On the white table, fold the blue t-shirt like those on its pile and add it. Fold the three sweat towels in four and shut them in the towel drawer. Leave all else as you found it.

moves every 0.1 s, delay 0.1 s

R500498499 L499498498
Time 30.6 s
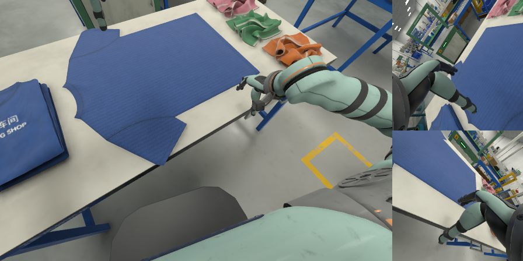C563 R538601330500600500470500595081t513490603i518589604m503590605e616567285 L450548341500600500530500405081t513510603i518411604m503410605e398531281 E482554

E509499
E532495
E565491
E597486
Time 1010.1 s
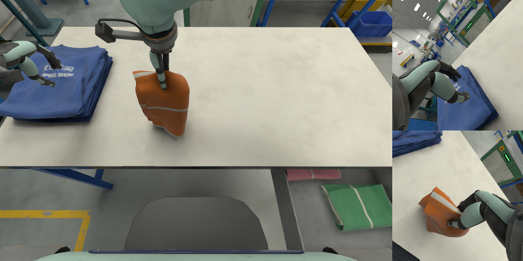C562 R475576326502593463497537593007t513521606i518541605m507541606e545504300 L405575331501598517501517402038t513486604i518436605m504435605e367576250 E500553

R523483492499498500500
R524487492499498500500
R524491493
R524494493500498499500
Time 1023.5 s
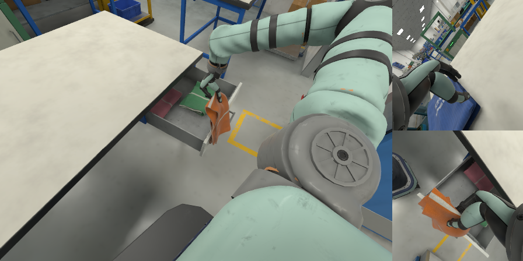C555 R525607360554579471431561538007t512521606i518540605m507541606e576525334 L363577243488598513567517428038t513486604i518436605m504435605e390578158 E457549

R498502501
R495505503
R493508506
R492511507
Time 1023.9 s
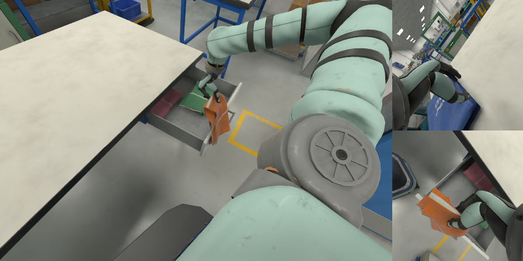C555 R523609361554579471431561538007t512521606i518540605m507541606e574525336 L363577243488598513567517428038t513486604i518436605m504435605e390578158 E457549

R490513508
R488515509
R488516509
R489516508
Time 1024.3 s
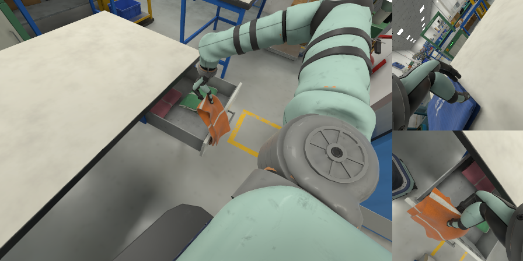C555 R518616365554579470431562538007t512521606i518540605m507541606e567527340 L363577243488598513567517428038t513486604i518436605m504435605e390578158 E457549

R489515508
R489516508
R489517507
R489517507
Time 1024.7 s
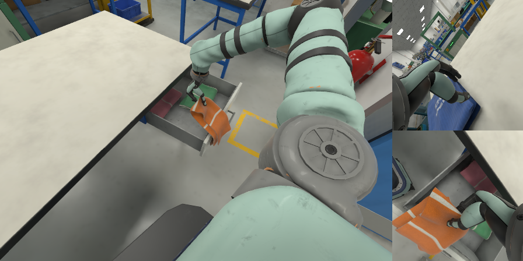C555 R513624369554579470431562538007t512521606i518540605m507541606e559531344 L363577243488598513567517428038t513486604i518436605m504435605e390578158 E457549

R489516507
R489517507
R490518506
R490517506
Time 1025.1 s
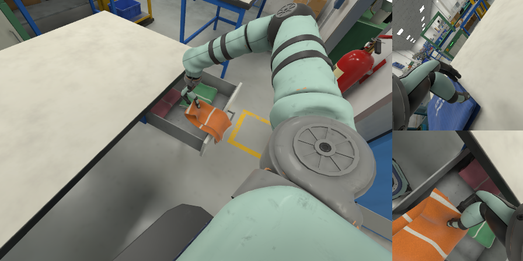C555 R508633372554579470431562538007t512521606i518540605m507541606e551537347 L363577243488598513567517428038t513486604i518436605m504435605e390578158 E457549

R491515506
R492514504
R494511503
R496507502
